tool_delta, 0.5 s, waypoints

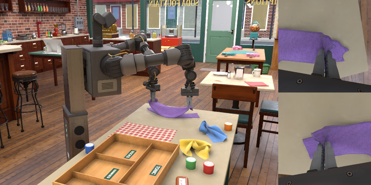R 330 569 1743, 0 100 0, -100 0 3, 4. L 95 569 1878, -1 100 0, -56 0 83, 4. Base. Camera 657, 0 26 96, 100 0 0

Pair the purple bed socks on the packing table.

R476490528500500499496 L480513528500500499496 B500500500
